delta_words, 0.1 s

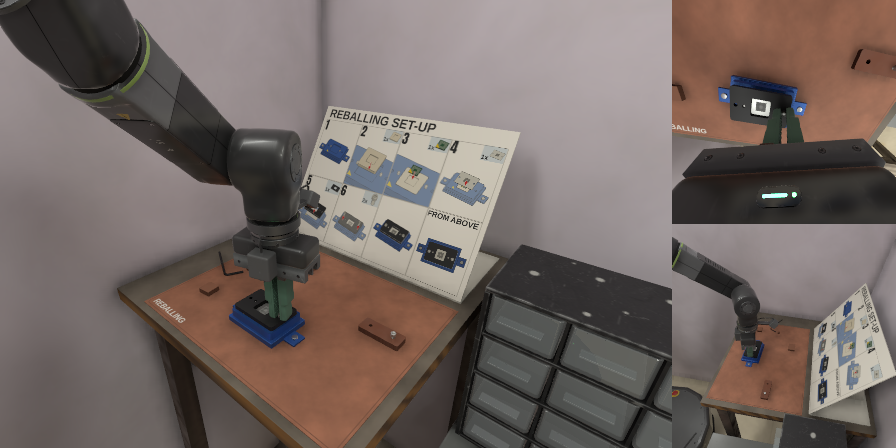R -80 358 453, 0 100 0, 92 0 -40, 7. Base. Camera 402, 0 44 90, 100 0 0

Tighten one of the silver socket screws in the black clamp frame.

R right 0 cw 13 close 7 B500500500
